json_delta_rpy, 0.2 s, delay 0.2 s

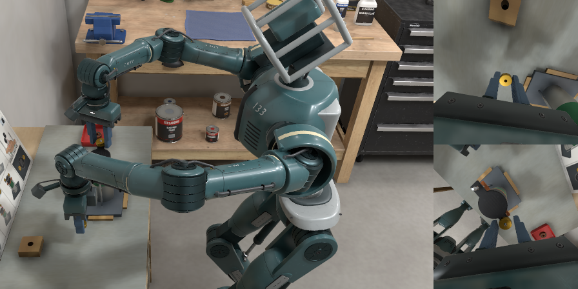R 530 11 186, 0 0 -100, 91 -40 0, 34. L 566 202 69, 1 0 -100, 1 -100 0, 25. Base. Camera 356 1043 988, -11 -78 -61, -99 8 7

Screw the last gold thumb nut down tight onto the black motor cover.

{"right": {"position": {"x": 0.1, "y": -0.4, "z": 0.0}, "rotation": {"roll": 0.4, "pitch": 0.2, "yaw": 25.4}}, "left": {"position": {"x": -0.4, "y": 0.4, "z": 7.2}, "grip": 0.19}}
